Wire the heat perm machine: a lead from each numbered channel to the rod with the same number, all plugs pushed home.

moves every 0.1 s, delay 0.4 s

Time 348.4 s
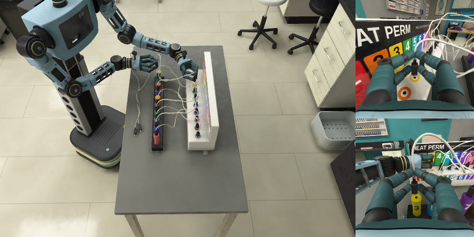C554 R465786550600502501501503400000t519492629i519508630m481512631r481487631e359773493 L519791529548505412412498452000t519507628i519493628m481488631r481512631e420772598

Ri500477487
Rm500474486
hold
hold
hold
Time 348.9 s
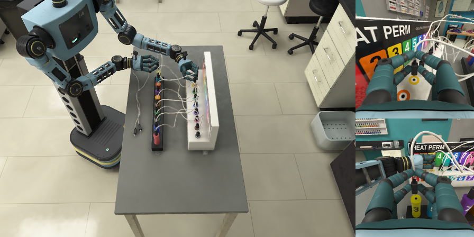C554 R466786550600503501501502400000t519492629i519508630m481512631r481487631e360773493 L520791528548504412412497452000t519507628i519493628m481488631r481512631e421772596

Rm500475486 Lm500535478
R498500499i500478487 L498498499
R498500498
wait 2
Rr500526486
Li500527482
hold
R499500500 L499500499
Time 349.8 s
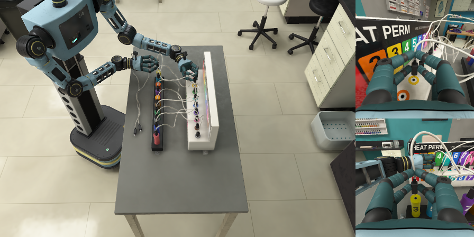C554 R466786550600503501501502400000t519493629i519508630m481512631r481487631e360773493 L520791528548504412412497452000t519507628i519493628m481488631r481512631e421772596

R500503499 L499502498501499500500
R500505498 L500504498502499501500
R500507498 L500506499
R499508499 L499507499
R499509499 L499508500
R499509500 L499508499
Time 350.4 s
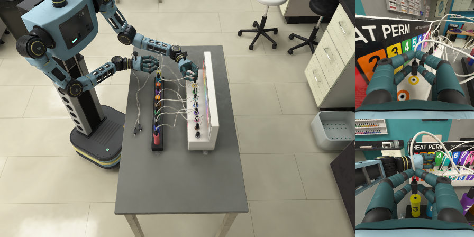C554 R466787550600503501501502400000t519493629i519508630m481512631r481487631e360773493 L520791528548504413413497451000t519507628i519493628m481488631r481512631e421772595

R499510499 L499510500
R499510500500500501500 L499510499
R500510499500500502500 L499510498501499500500
R500509499501500502500 L500508499501499501500
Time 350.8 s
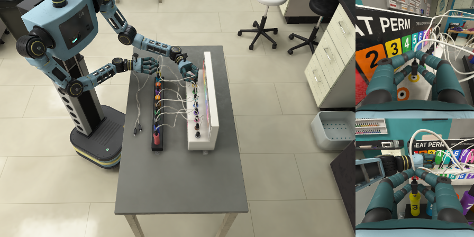C554 R466790549600503501501502400000t519493629i519508630m481512631r481487631e360773493 L520794528549506413413497451000t519507628i519493628m481488631r481512631e421772595

R498507497502500501500 L500507502500500502500
R497506498501500500500 L499504502499500501500
R498506501499500500500e503499499 L497504499500500499500m500534478
R500505502498500501500 L498504497502500499500
